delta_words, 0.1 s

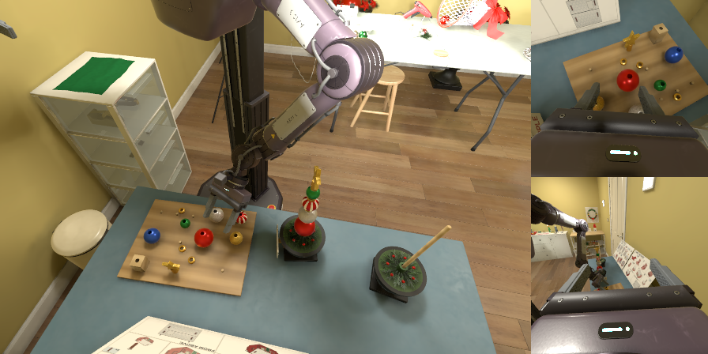R -532 213 491, 86 7 -51, -50 -10 -86, 110. L -135 667 378, -42 73 -54, -79 1 61, 71. Base. Camera 765, 1 78 63, 100 -1 0

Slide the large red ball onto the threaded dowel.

R right 0 tipaway 0 L left 30 down 12 near 9 tipaway 0 B500500500
